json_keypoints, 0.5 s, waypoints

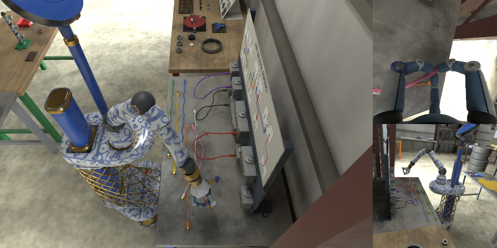R 534 -354 124, 40 -39 -83, -29 -91 29, 13, tips 0 -12 132, 12 6 130, -15 8 132. Base. Camera 475 -745 1305, -4 59 -81, 100 3 -3
{"arm": {"points": [486.5, -306.7, 223.8, 539.0, -339.1, 119.6, 529.6, -368.8, 129.1], "thumb": [0.0, -11.8, 131.9], "index": [12.0, 6.4, 130.4], "middle": [-15.4, 8.3, 131.7]}, "base": [0.0, 0.0, 0.000]}

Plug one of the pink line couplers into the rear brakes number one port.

{"arm": {"points": [521.6, -302.1, 192.8, 589.3, -305.7, 93.3, 593.9, -324.2, 99.2], "thumb": [0.0, -5.7, 127.3], "index": [13.0, 6.4, 131.4], "middle": [-8.9, 1.3, 126.7]}, "base": [0.2, 0.0, 0.000]}
